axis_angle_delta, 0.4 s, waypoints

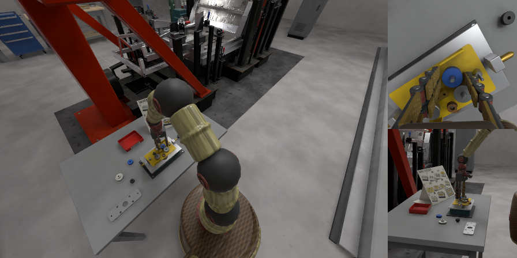R 574 -38 104, 1 0 -100, -44 -90 0, 47. Base. Camera 36 140 923, 47 -42 -77, -66 -75 0

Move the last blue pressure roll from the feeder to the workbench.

position: 0.0 0.0 0.0; rotation: 0.82 0.57 0.03 0.4; gripper: 3.0
base: 0.1 0.0 0.0
